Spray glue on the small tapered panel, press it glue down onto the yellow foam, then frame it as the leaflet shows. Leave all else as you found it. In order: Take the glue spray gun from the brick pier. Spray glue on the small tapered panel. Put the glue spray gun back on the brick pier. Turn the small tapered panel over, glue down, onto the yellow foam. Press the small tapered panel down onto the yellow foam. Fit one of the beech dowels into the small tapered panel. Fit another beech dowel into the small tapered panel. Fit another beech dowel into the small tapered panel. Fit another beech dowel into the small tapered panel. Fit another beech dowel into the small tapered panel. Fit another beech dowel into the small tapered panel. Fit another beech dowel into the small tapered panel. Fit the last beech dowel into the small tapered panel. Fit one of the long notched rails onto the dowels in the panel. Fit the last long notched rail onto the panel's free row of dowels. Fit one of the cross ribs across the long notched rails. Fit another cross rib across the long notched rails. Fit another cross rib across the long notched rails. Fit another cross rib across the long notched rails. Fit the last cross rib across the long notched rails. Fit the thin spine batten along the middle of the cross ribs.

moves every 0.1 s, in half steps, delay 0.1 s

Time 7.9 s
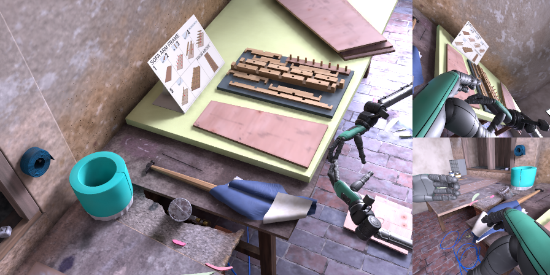C545 R593818521487568428403476495096t515488623i521606624m504606625r487607622l472604602e698799595 L587797491549500587587500451096t515512623i521394624m504394625r488393622l472396602e662830421

Le509470469
Le507470473
L500498500500498500500e506472477
L501498498e505482485
Le502492494
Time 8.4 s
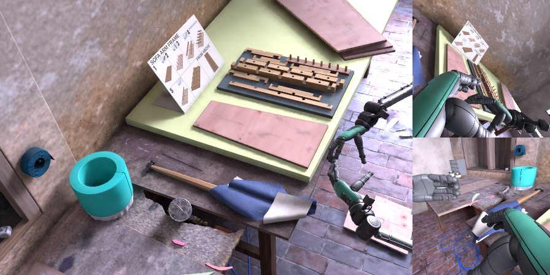C545 R593818521487568428403476495096t515488623i521606624m504606625r487607622l472604602e698799595 L587797491548500588588500452096t515512623i521394624m504394625r488393622l472396602e663823414

hold
hold
hold
B501504499
B504514496
B509528491
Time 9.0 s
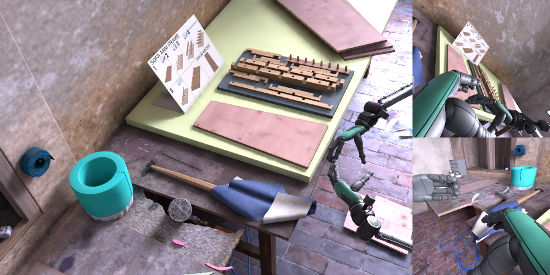C545 R593818521487568428403476495096t515488623i521606624m504606625r487607622l472604602e697799593 L587797490548501588588500452096t515512623i521394624m504394625r488393622l472396602e661823413

B513542488
B516551485
B517556483
B518558482
B517556483
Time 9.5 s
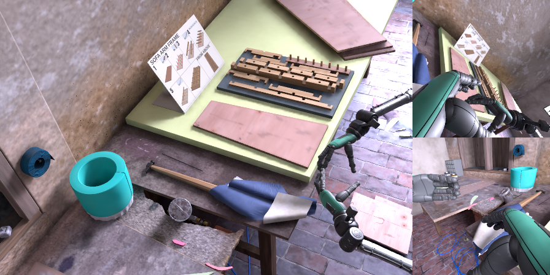C545 R578818510483568429403476500096t515488623i521606624m504606625r487607622l472604602e685799576 L571797479552500585585500448096t515512623i521394624m504394625r488393622l472396602e640823398

B515549486
L501500503 B512539489
B508526492
B503512496
B502504499
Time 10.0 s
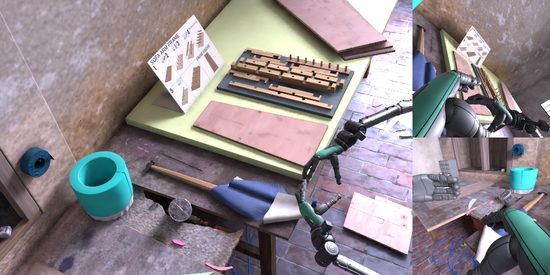C545 R565818501480568430403476504096t515488623i521606624m504606625r487607622l472604602e677799564 L556798471556500583583500444096t515512623i521394624m504394625r488393622l472396602e625823388

B503503499
B506506498
B509509497
B512512496
B514514494
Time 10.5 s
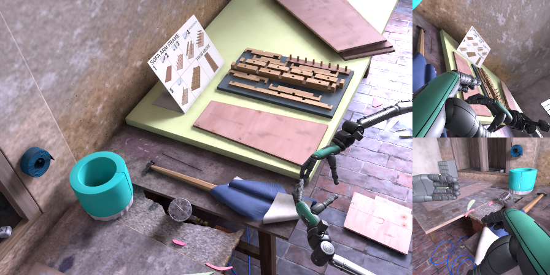C545 R562818501480568430403476505096t515488623i521606624m504606625r487607622l472604602e673799563 L553797471557500582582500443096t515512623i521394624m504394625r488393622l472396602e620823387

B516516493
B519519493
B521521492
B524523491
B526526490
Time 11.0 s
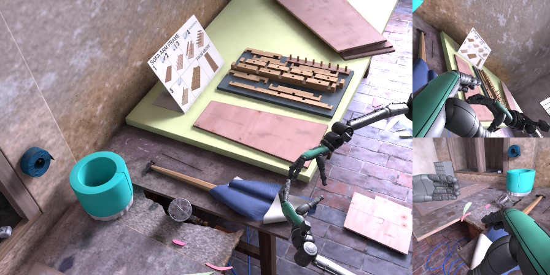C545 R550818502478568430403476507096t515488623i521606624m504606625r487607622l472604602e662799561 L541797472559500581581500441096t515512623i521394624m504394625r488393622l472396602e604823386

B528528489
B529529489
B531531489
B532532488
B533534487
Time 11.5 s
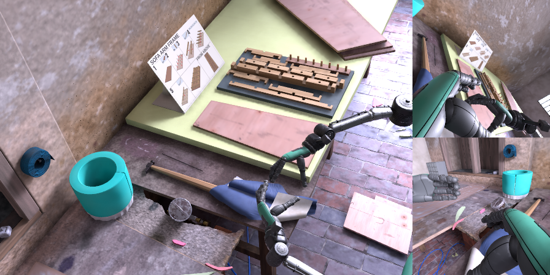C545 R532818503475568431404476511096t515488623i521606624m504606625r487607622l472604602e646799557 L521797473562501578578500438096t515512623i521394624m504394625r488393622l472396602e580823385

B534535486
B536536486
B537536486
B537536486
B537537486
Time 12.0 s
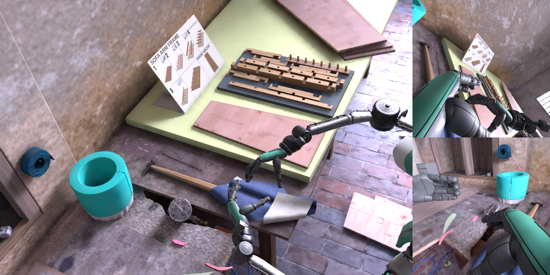C545 R509818505472568432404476516096t515488623i521606624m504606625r487607622l472604602e626799553 L497797476566500575575500434096t515512623i521394624m504394625r488393622l472396602e552823385

B537537486
B537537485
B537536486
B536536486
B535536487
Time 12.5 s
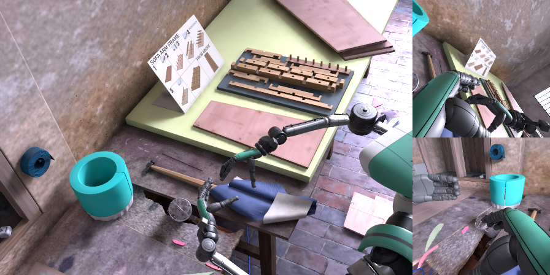C545 R486818508468568434405476521096t515488623i521606624m504606625r487607622l472604602e605799551 L472797480570500572572500430096t515512623i521394624m504394625r488393622l472396602e522823387

B535535487
B534533487
B532532487
B531531488
B529529489
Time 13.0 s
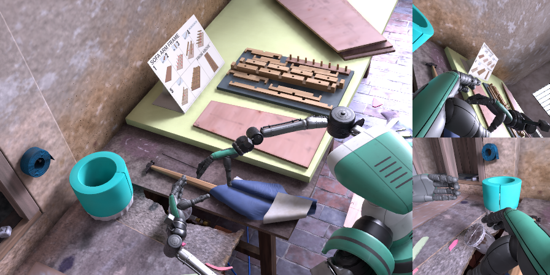C545 R465818513465568435406476525096t515488623i521606624m504606625r487607622l472604602e586799549 L450798486573501568568500427096t515512623i521394624m504394625r488393622l472396602e496823389

B527527490
B525526490
B524524491
B521521492
B519519493
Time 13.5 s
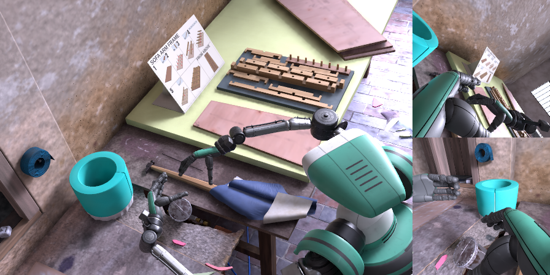C545 R449818516463568437407476529096t515488623i521606624m504606625r487607622l472604602e572799549 L433798490575500566566500425096t515512623i521394624m504394625r488393622l472396602e476823392

B517517493
B514514494
B511511496
B509509497
B506506498
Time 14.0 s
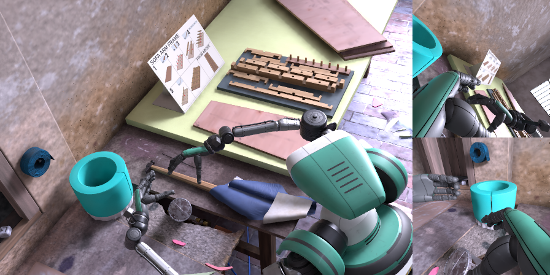C545 R440818519462568438408476531096t515488623i521606624m504606625r487607622l472604602e564799549 L423798493577500564564500423096t515512623i521394624m504394625r488393622l472396602e466823394

B503504499
hold
hold
hold
hold
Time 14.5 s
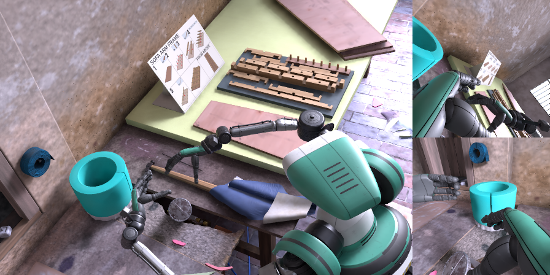C545 R438818519461568438408476531096t515488623i521606624m504606625r487607622l472604602e563799549 L422797493577500564564500423096t515512623i521394624m504394625r488393622l472396602e464823394

hold
hold
R501528492
R499558485
R498576480
R498574480500498500500
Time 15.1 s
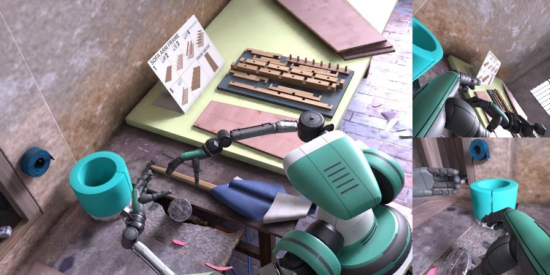C545 R438826517461568438408476531096t515488623i521606624m504606625r487607622l472604602e563804549 L422797493577501564564500423096t515512623i521394624m504394625r488393622l472396602e464823394

R498572480e494532494
R498566482
R498542487
hold
hold
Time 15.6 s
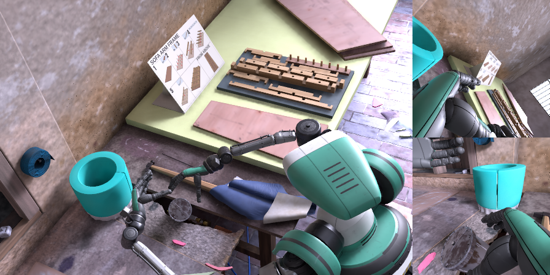C545 R437841513462568437408476530096t515488623i521606624m504606625r487607622l472604602e561810547 L422797493577500564564500423096t515512623i521394624m504394625r488393622l472396602e464823394

R502498501
hold
hold
R484520490
R471540479
R467550466
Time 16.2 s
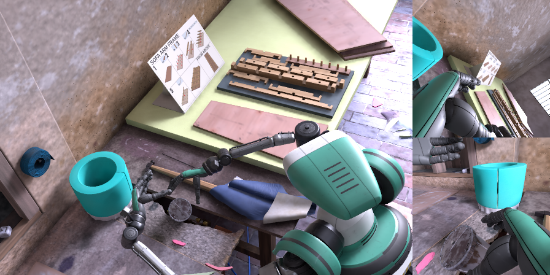C545 R435845511462568437408476530096t515488623i521606624m504606625r487607622l472604602e558813544 L422797493577501564564500423096t515512623i521394624m504394625r488393622l472396602e464823394

R473544461
R481534464
R486526474
R492516487
R496504494
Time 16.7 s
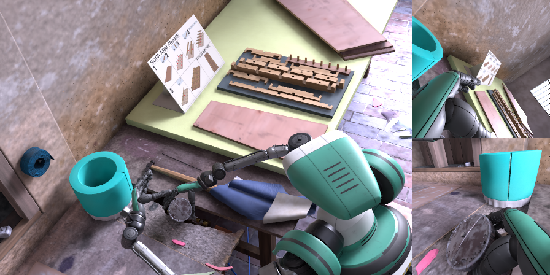C545 R430854504462568438408476530096t515487623i521606624m504606625r487607622l472604602e553818537 L422797493577501564564500423096t515512623i521394624m504394625r488393622l472396602e464823394

R499498497
hold
Rt501499500i500499500m500494500r500494500l500495503
Ri501495502m500481501r500485502l499488506
Ri501481504m499481501r498481503l496483507
Rt501500500i503481504m498487502r496481501l496483506
Rt501502501i503481503m500482498r498481500l498483504
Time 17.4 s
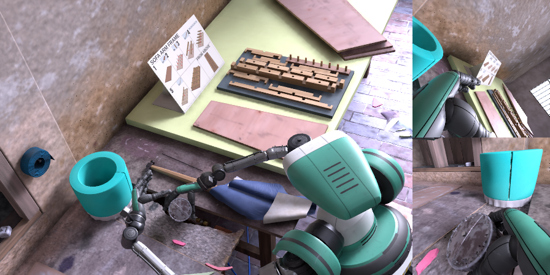C545 R429854504462568438408476530092t514485622i522594627m503591626r486593624l469590609e553818537 L422797493577500564564500423096t515512623i521394624m504394625r488393622l472396602e464823394

Rt504517502i501481500m501482497r497481499l499483503
Rt505526504i499481499m501482496r498481498l499483502
Rt504530505i498481498m501482496r499481498l500483501
Ri498481498m501482496r501482497l500482501
Ri498481497l500483500
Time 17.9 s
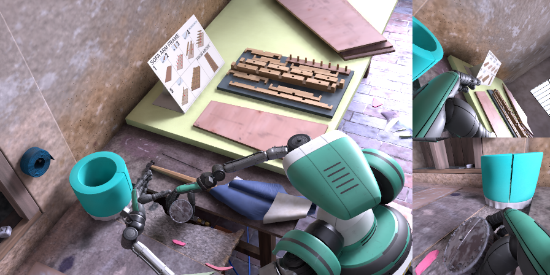C545 R429853504460568439408473529076t518489623i524578629m503581626r481582624l466579612e553819537 L422797493577500564564500423096t515512623i521394624m504394625r488393622l472396602e464823394

Rt499526504i499483498m501484496l501483500
R503506499496502492500t498527504r502485498l502484500
Rt497527504m501485496
hold
hold
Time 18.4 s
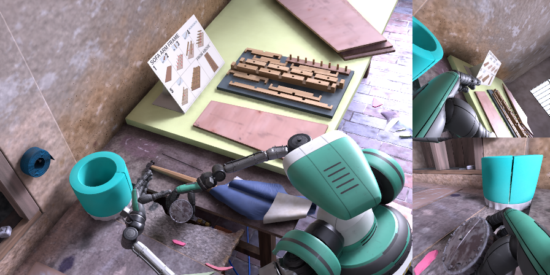C545 R429853504460569439409472529076t519487622i524577629m503580626r481581624l465577612e553818537 L422797493577500564564500423096t515512623i521394624m504394625r488393622l472396602e464823394

R503490503487502495500
R504476506479502499500
R507466511473500504500
R508456513473500505500
R509450518473502505500
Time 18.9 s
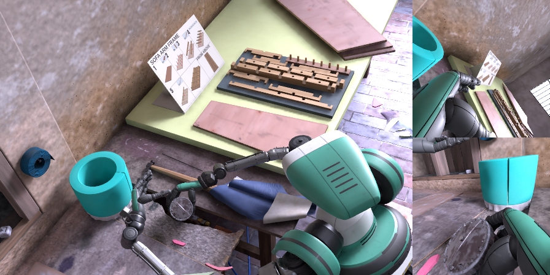C545 R430850506458560432409472531076t515487622i524576629m504580626r480580624l463575612e556825539 L421798493577500564564500423096t515512623i521394624m504394625r488393622l472396602e464823394

R509446518475502506500
R509444516478502503500
R508440513478502501500e509484516
R505434510481502500500
R499432508486502497500
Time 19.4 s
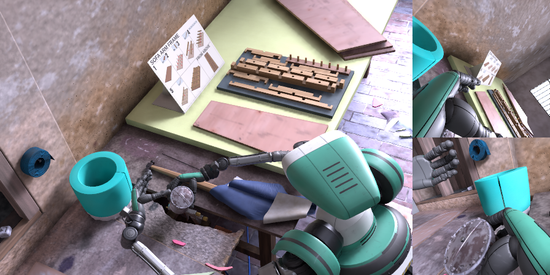C545 R431838510452543423412469537076t513487622i524576629m504580626r480580624l462575612e559828540 L421798493577500564564500423096t515512623i521394624m504394625r488393622l472396602e464823394

R492424506491500495500
R488416504494500494500
R489408502
R492400504
R497394501e490428505
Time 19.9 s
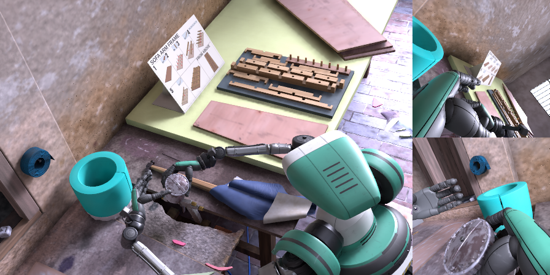C545 R428820511452540422413470538076t515487622i524576629m504578626r481578624l462572612e556818540 L422798493577500564564500423096t515512623i521394624m504394625r488393622l472396602e464823394

R499390502r502487498l505488500e492424506
R501386503r502486497l505487499e493426502
R504392501r502485497e493430496
R508392503498506495500l506487499e501428498
R513394506498510495500t501529505e511424504
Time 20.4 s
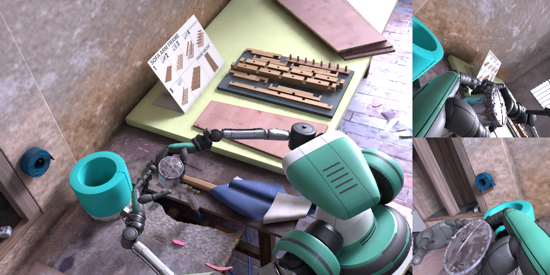C545 R428794512452539422413470538076t515486622i524576629m504577626r480576624l461569612e554802541 L422798493577500564564500423096t515512623i521394624m504394625r488393622l472396602e464823394

R521398513499518496500e525412513
R526400522499526496500e543398515
R530398523499532496500e551380505
R534398524498532495500e553372487
R534400524497532497500
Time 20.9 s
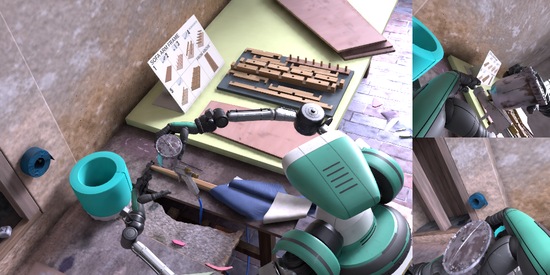C545 R432769516437540433422470555077t516485622i524575629m504577626r480575624l461568612e564775542 L422798493577500564564500423096t515512623i521394624m504394625r488393622l472396602e464823394

R533404526499532497500
R525434515499522497500
hold
hold
R503494499498500495500
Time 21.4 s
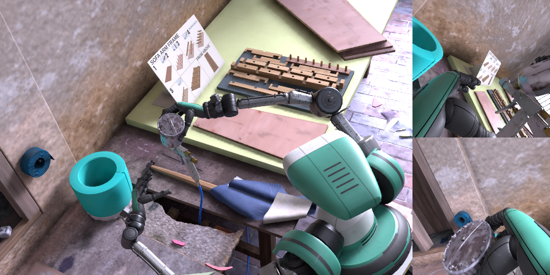C545 R437755521426539445434470569077t517484622i524575629m504576626r480575624l461567612e571760536 L422798493577500564564500423096t515512623i521394624m504394625r488393622l472396602e464823394

hold
R507492498498500495500
hold
hold
hold
